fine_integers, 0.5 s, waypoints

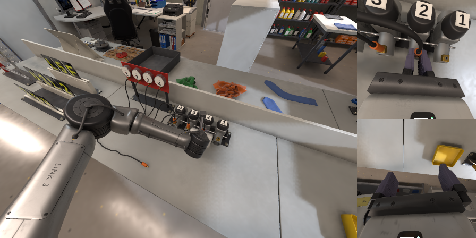R 362 -507 1140, 0 0 -100, 0 -100 0, 94. L 552 -73 912, 71 -24 -66, -32 -95 0, 13. Head 7 52. Camera 235 9 1411, 61 7 -79, 12 -99 0
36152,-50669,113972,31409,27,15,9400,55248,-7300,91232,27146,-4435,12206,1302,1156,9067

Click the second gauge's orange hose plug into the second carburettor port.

36065,-50646,113954,31409,16,0,9400,54773,-7078,89011,27468,-4504,11669,0,1150,9067
